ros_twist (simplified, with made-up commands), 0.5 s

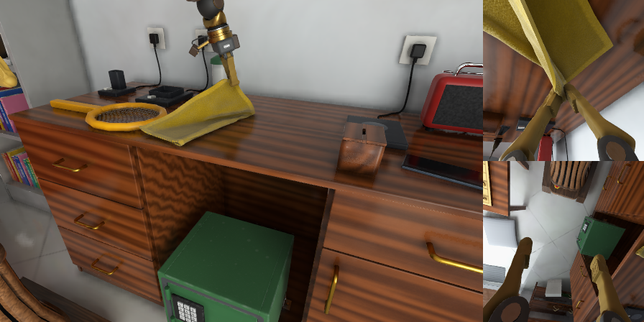R 428 43 977, 0 0 -100, 0 100 0, 100. L 492 654 875, 24 17 -96, -64 77 -2, 4. Camera 821 -99 1043, -32 82 -48, 93 37 1

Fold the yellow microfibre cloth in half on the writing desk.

right_twist: {linear: {x: 0.000, y: 0.000, z: 0.000}, angular: {x: 0.00, y: 0.00, z: 0.00}}
right_gripper: {position: 0.100}
left_twist: {linear: {x: -0.087, y: 0.085, z: -0.112}, angular: {x: -0.13, y: 0.00, z: -0.28}}
left_gripper: {position: 0.001}
